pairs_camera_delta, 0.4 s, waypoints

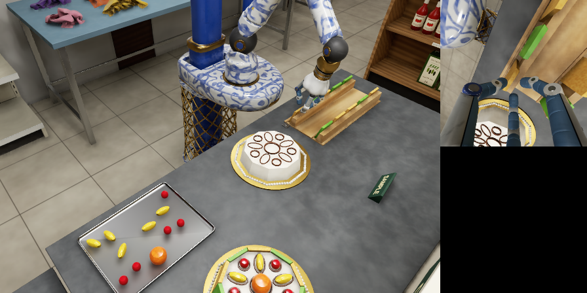R 307 -150 1234, -18 58 80, 65 68 -34, 27, tips 0 -21 147, 18 11 147, -19 11 147. Base. Camera 1675, 1 -73 -69

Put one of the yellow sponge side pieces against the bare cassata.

position x=-5 y=+13 z=+18 rotation rx=-0.5 ry=+0.0 rz=-0.7 grip=-17 thumb thumb_x=+0 thumb_y=+8 thumb_z=+0 index index_x=-8 index_y=-5 index_z=+0 middle middle_x=+8 middle_y=-5 middle_z=+0 | base forward=+0 left=+0 turn_left=+0.0
